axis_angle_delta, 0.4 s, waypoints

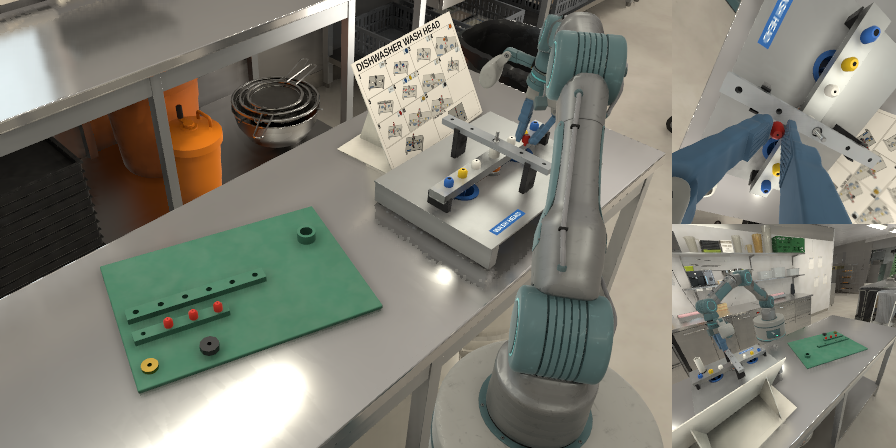R 611 -393 190, 10 8 -99, 82 55 13, 16. Base. Camera -420 552 1041, 70 -32 -64, -42 -91 1

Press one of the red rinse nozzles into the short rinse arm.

position: -0.5 0.7 -0.1; rotation: 0.71 0.65 0.27 0.1; gripper: 0.0
base: 0.0 0.0 0.0
